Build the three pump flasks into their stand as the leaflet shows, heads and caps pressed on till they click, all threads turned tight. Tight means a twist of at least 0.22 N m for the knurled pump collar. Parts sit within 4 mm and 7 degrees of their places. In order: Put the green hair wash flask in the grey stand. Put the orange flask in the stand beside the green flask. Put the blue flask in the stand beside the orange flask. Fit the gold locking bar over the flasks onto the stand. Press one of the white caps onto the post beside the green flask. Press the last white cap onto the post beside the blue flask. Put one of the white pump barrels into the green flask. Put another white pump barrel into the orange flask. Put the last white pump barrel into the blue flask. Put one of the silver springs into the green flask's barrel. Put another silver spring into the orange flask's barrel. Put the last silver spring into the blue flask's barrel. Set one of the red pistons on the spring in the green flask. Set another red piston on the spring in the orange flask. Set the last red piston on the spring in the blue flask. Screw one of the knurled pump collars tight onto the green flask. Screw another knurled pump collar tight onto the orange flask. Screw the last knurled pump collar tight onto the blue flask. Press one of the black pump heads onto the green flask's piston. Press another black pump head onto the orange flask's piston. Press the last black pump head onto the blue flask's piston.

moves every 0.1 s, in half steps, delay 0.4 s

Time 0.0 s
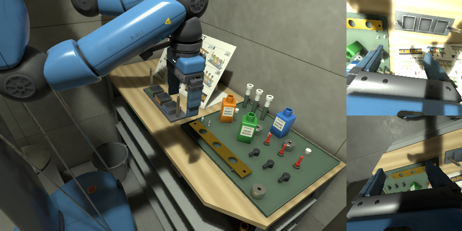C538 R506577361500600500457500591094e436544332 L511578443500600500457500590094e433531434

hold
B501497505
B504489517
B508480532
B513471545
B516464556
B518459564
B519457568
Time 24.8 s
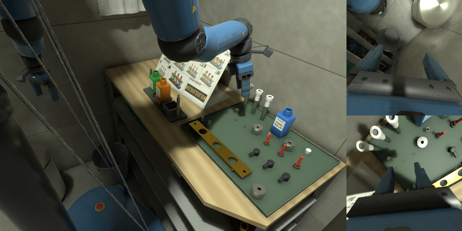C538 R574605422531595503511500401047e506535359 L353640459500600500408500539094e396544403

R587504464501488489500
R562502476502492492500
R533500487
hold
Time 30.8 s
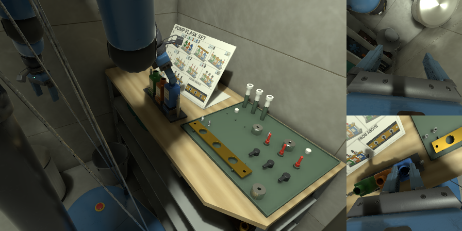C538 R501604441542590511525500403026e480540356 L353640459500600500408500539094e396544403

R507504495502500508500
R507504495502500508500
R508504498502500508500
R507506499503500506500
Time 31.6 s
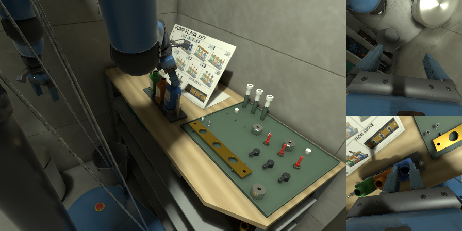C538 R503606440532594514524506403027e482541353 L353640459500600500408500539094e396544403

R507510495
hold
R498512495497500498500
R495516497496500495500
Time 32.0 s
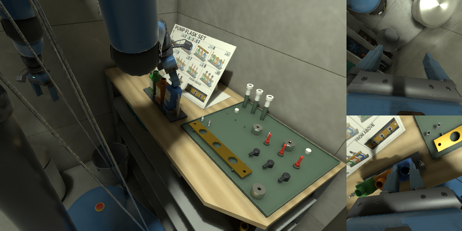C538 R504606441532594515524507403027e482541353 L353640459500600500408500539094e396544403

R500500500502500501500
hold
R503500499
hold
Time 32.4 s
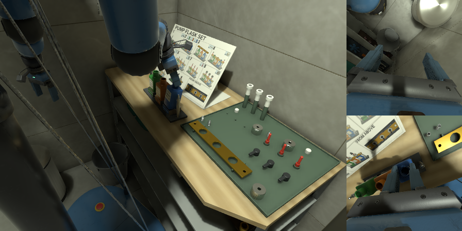C538 R504606441534593514524506403027e482540354 L353640459500600500408500539094e396544403

hold
hold
R501490498490500497500
R500482496484500496500
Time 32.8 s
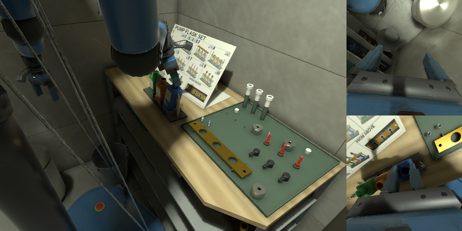C538 R505606441532593515524507403027e482541353 L353640459500600500408500539094e396544403

R500488496488500498500
R501496498
hold
hold
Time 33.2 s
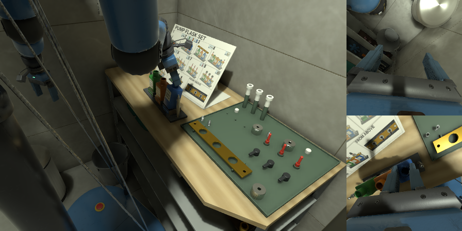C538 R505604441534594510524502403027e482540355 L353640459500600500408500539094e396544403

hold
hold
R495492502502500497500
R489486503502500492500
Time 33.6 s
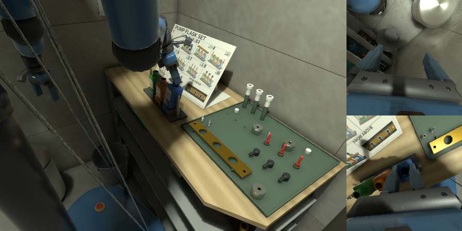C538 R505604440534594508524499403026e482540356 L353640459500600500408500539094e396544403

R482494504502500488500
R477508503503500486500
R485508503503500490500
hold
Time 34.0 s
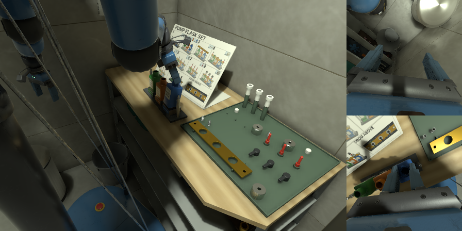C538 R504602441537593509524500403026e481540356 L353640459500600500408500539094e396544403

R500500500
hold
hold
hold
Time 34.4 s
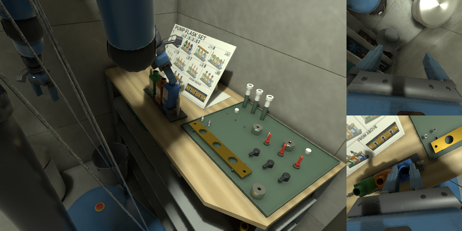C538 R500604441543590511524500403026e479540356 L353640459500600500408500539094e396544403

R501498498
hold
R501500498
hold
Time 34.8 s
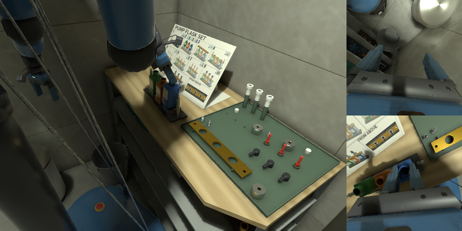C538 R501604441543590511524500403026e479540356 L353640459500600500408500539094e396544403

hold
hold
R501500498502500501500
R504504498502500504500
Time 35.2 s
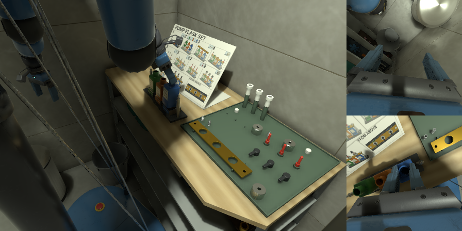C538 R501604441543590511524500403026e480540356 L353640459500600500408500539094e396544403

R505506498502500508500
R507506499504500509500
R508506498504500509500
R506506497502500508500
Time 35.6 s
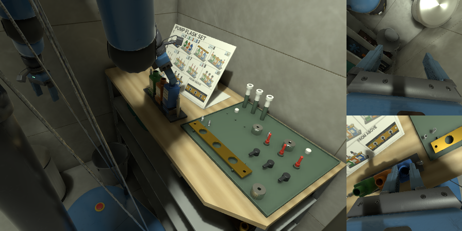C538 R501604441542590511524501403026e480540355 L353640459500600500408500539094e396544403

R507504499502500508500
R504506500
R501510498
R503510499
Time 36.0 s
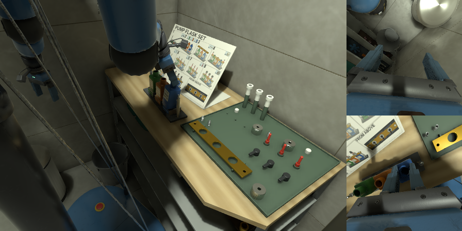C538 R503606440536592513524505403026e481541353 L353640459500600500408500539094e396544403

R501500503
R499500502
hold
hold
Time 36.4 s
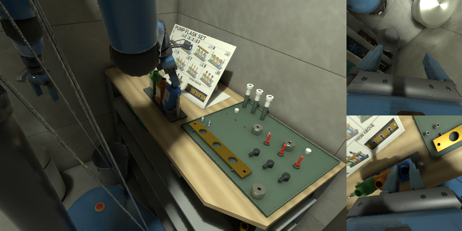C538 R504606440534593515524507403027e482541353 L353640459500600500408500539094e396544403

hold
hold
R500490500
R500482500
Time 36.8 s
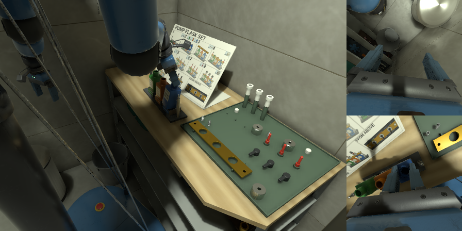C538 R503606441534593514524506403026e482541353 L353640459500600500408500539094e396544403

R496480502499500490500
R489482503497500480500
R486490504498500476500
R486500504498500478500
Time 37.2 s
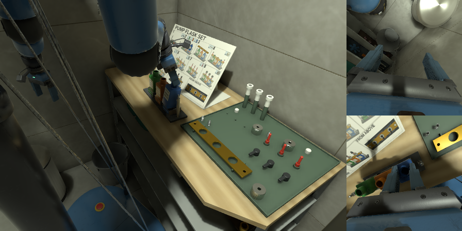C538 R503604440534593514524506403026e481541353 L353640459500600500408500539094e396544403

R492502502501500487500
hold
hold
hold
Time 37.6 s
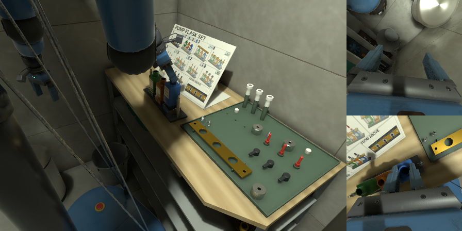C538 R501602441548587513524500403026e479540355 L353640459500600500408500539094e396544403

hold
R500500500
R503502499500500504500
R507504499501500507500
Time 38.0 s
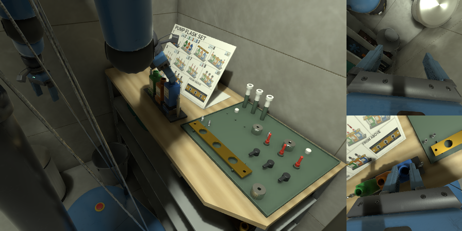C538 R501602441550586513524501403026e479540355 L353640459500600500408500539094e396544403

R508504498501500510500
R508504498503500511500
R508504498502500508500
R508504498502500508500
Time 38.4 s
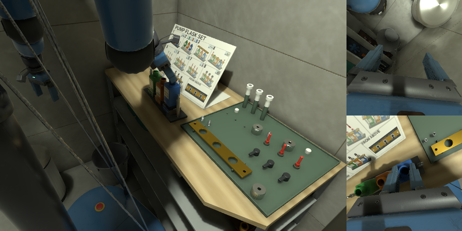C538 R501603441547587513524501403026e479540355 L353640459500600500408500539094e396544403

R508504498502500508500
R504506498
R501508498
R503506499
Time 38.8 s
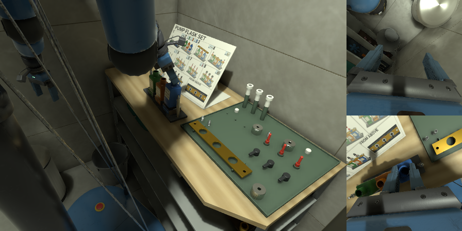C538 R503604441541590515524505403026e481541353 L353640459500600500408500539094e396544403

R505502498
R505502498
R506502497
R504502498
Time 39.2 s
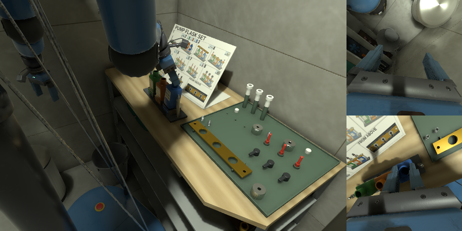C538 R504605441539591515524506403026e481541353 L353640459500600500408500539094e396544403

R498506499498500496500
R493508501497500494500
R493506501497500494500
R493506501497500494500
